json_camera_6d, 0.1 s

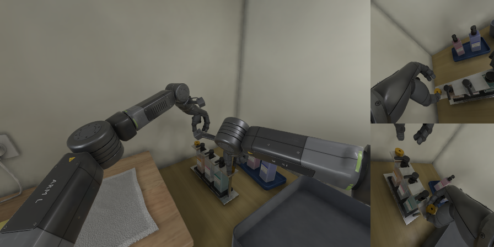R 168 165 520, 8 91 40, 48 -39 79, 19, tips 15 29 124, 24 62 125, 6 64 125, -9 40 63, -21 39 57. L 71 35 648, 7 92 40, -74 31 -60, 42, tips 15 -18 124, 23 -75 126, 6 -75 125, -10 -40 66, -21 -39 60. Base. Head 25 14. Camera 1292, -7 -91 -40
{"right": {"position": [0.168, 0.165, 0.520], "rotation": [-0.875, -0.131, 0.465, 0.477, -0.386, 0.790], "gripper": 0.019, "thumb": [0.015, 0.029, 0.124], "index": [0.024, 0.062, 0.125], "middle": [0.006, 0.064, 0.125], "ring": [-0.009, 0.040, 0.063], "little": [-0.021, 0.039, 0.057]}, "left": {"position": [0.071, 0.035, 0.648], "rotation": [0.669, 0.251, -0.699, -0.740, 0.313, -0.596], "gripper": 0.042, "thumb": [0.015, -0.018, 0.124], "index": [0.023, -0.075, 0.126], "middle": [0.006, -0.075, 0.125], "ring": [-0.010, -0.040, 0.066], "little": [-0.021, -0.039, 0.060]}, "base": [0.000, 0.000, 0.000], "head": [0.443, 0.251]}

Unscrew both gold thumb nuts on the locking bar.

{"right": {"position": [0.169, 0.164, 0.520], "rotation": [-0.875, -0.131, 0.466, 0.478, -0.386, 0.789], "gripper": 0.005, "thumb": [0.018, 0.060, 0.111], "index": [0.021, 0.047, 0.119], "middle": [0.006, 0.048, 0.118], "ring": [-0.009, 0.040, 0.060], "little": [-0.020, 0.039, 0.054]}, "left": {"position": [0.071, 0.035, 0.648], "rotation": [0.669, 0.251, -0.699, -0.740, 0.313, -0.596], "gripper": 0.042, "thumb": [0.015, -0.018, 0.124], "index": [0.023, -0.075, 0.126], "middle": [0.006, -0.076, 0.125], "ring": [-0.010, -0.040, 0.066], "little": [-0.021, -0.039, 0.060]}, "base": [0.000, 0.000, 0.000], "head": [0.440, 0.251]}
